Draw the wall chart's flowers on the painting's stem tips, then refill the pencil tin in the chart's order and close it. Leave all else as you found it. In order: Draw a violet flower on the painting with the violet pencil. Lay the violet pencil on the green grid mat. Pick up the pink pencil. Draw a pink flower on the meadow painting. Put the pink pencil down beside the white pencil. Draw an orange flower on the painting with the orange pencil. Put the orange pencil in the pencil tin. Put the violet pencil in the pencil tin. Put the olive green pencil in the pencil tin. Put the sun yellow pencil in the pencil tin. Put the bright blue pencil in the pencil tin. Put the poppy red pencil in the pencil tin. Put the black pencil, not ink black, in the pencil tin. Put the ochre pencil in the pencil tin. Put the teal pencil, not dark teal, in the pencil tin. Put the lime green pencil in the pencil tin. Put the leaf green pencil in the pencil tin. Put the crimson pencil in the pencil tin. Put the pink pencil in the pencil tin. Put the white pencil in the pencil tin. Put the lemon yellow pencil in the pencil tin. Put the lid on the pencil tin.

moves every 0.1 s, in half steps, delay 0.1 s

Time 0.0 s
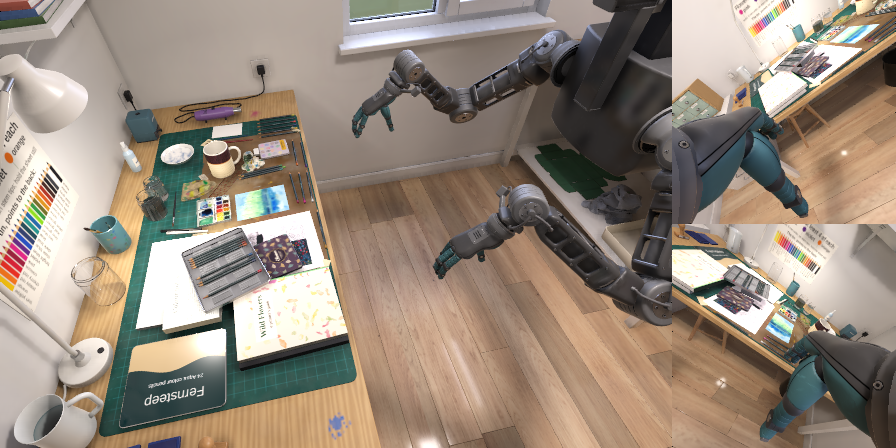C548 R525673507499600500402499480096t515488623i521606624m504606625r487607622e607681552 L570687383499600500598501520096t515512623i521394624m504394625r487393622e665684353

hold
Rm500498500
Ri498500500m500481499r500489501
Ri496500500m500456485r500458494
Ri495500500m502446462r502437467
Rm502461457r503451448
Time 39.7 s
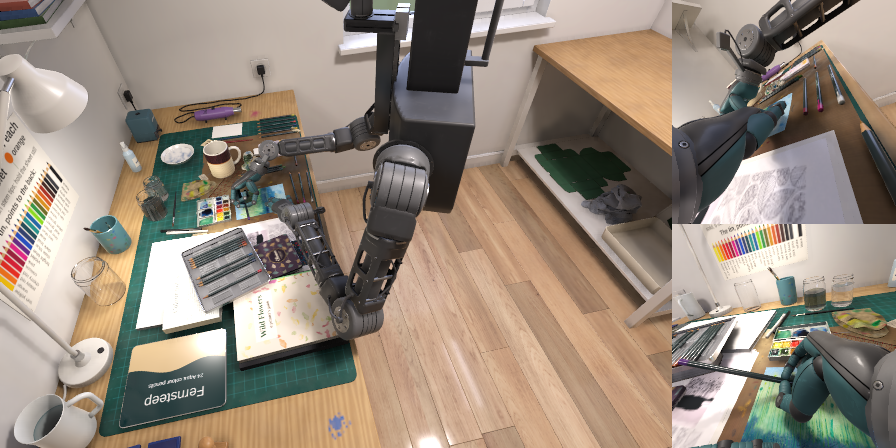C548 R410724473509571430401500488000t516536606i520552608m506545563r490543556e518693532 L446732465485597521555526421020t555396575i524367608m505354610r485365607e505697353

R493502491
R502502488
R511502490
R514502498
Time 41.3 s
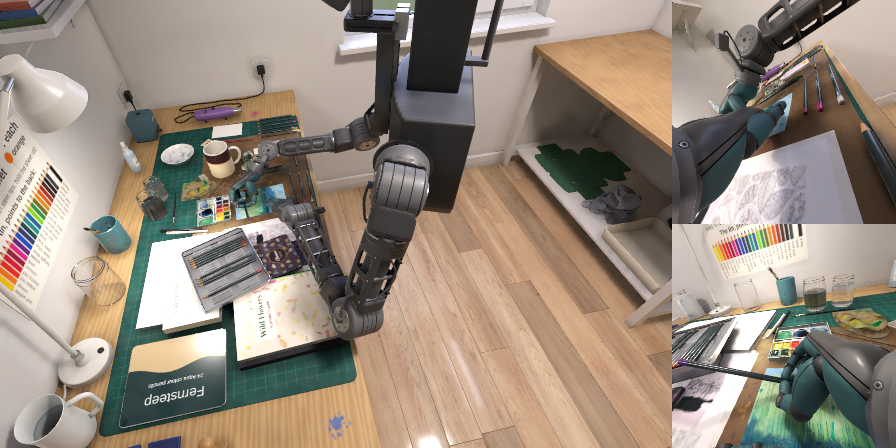C548 R410724472509571430401500487000t516536606i520552608m506545563r490543556e518693532 L446732465485597521555526421020t555396575i524367608m505354610r484365607e505697353

R499502496
R504502497
R506500499
R506498501
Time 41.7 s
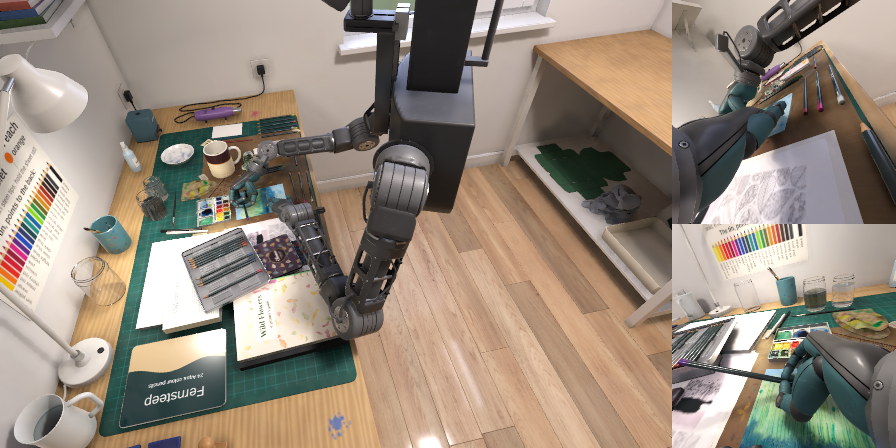C548 R410724472509571430401500487000t516536606i519552608m506545563r490543556e518693531 L446732465485597521555526421020t555396575i524367608m505354609r485365607e505697353

R504496499
R502492500
R502488500
Ri503484488
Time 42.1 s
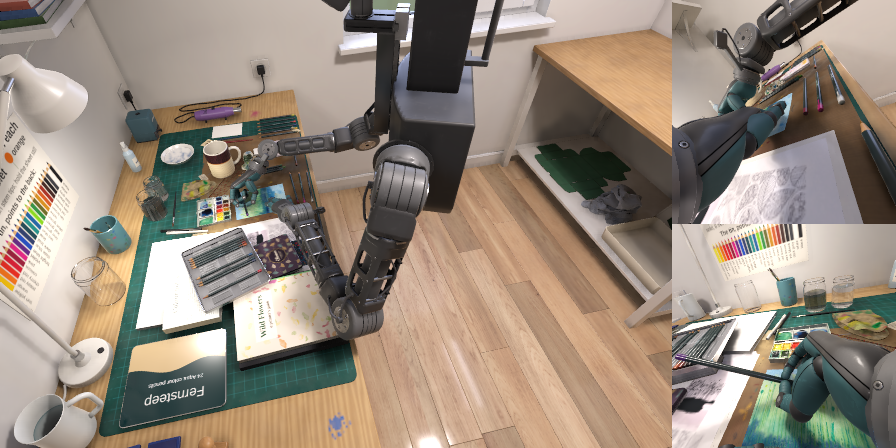C548 R410722472509571430401500488000t516536606i519552608m506545563r490543556e518693532 L446732465485597521555526421020t555396575i524367608m505354610r485365607e505697353

hold
hold
R496492501
R486484502
R470474505
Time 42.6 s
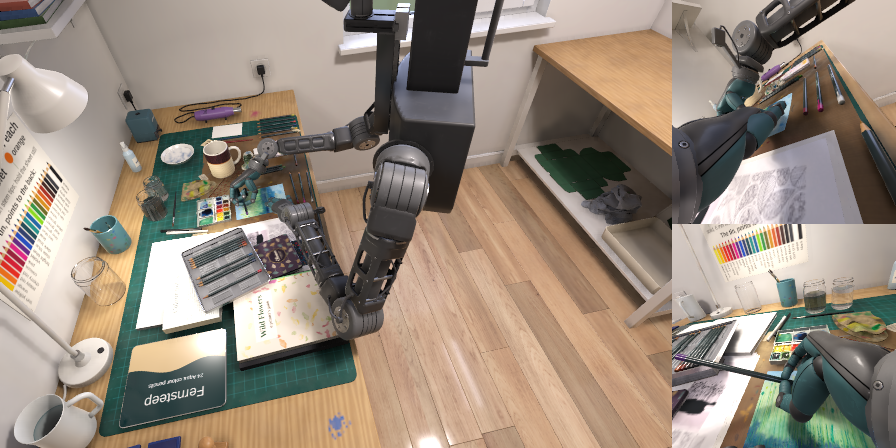C548 R409720472509571430401500487000t516536606i519552608m506545563r490543556e517692532 L446732465485597521555526421020t555396575i524367608m504354609r484365607e505697353

R459472508
R455470509
R459474508502502500500
R471480507
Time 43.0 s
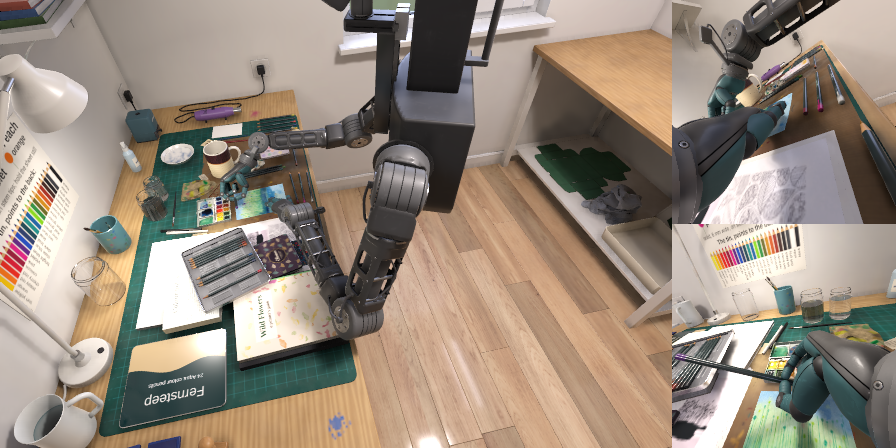C548 R401715474509571430401500487000t516536606i519552608m506545563r490543556e508688530 L446732465485597521555526421020t555396575i524367608m505354609r485365607e505697353

R483488505
R492496503
hold
hold
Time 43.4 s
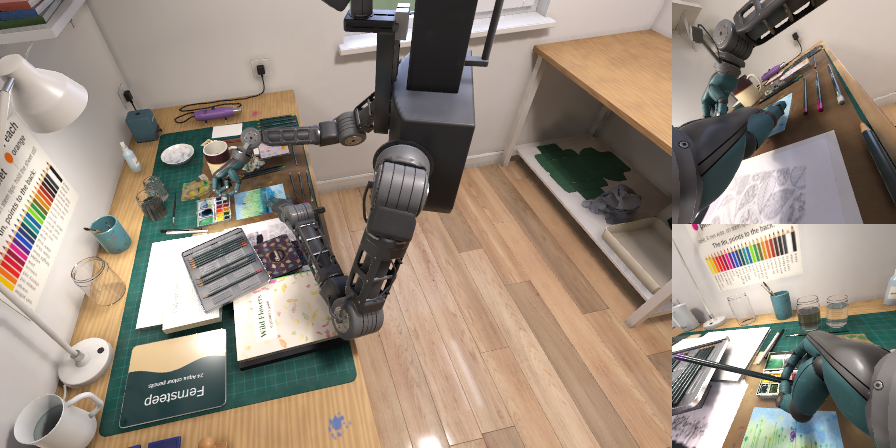C548 R397712475508571430401500488000t516536606i519552608m506545563r490543556e506686530 L446732465485597521555526421020t555396575i524367608m505354609r485365607e505697353

hold
hold
R515510506
R528516514
R538522520
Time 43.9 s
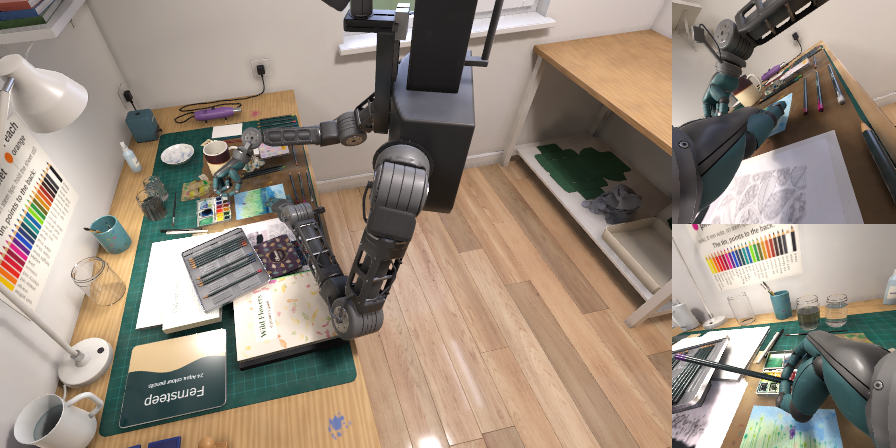C548 R400714477508571430401500488000t516536606i519552608m506545563r490543556e509687531 L446732465485597521555526421020t555396575i524367608m505354609r484365607e505697353

R540522522
R542524522498498500500
R542524522
R542524522
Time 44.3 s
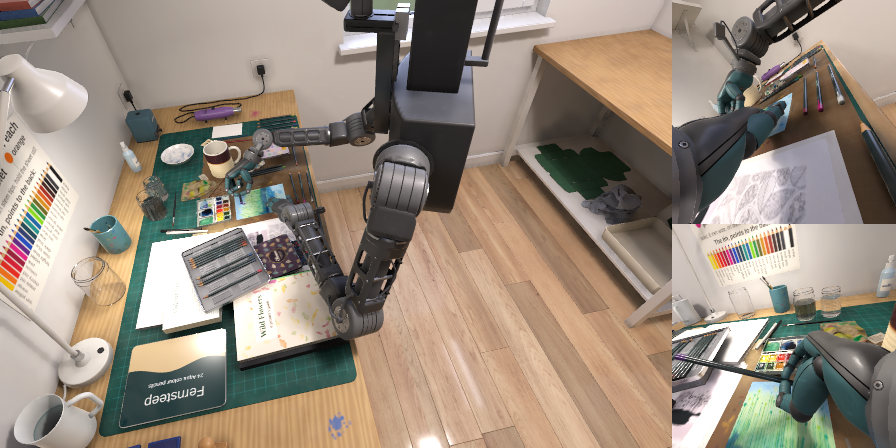C548 R408719481509571430401500488000t516536606i519552608m506545563r490543556e517691535 L446732465485597521555526421020t555396575i524367608m505354609r484365607e505697353

R540524520
R535520517
R526514514
R515512508
